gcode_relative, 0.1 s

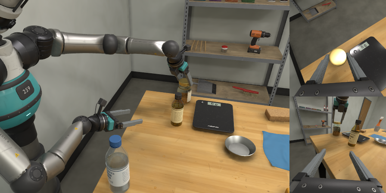R 353 239 55, 61 75 -25, 78 -62 3, 80. L 531 493 115, 25 47 -85, 88 -47 0, 56. Camera 618 -540 659, -23 82 -53, 97 26 -1

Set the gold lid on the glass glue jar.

T2 G91 G1 X-0.1 Y0.1 Z-2.3 A0.0 B0.0 C0.0 S46.0
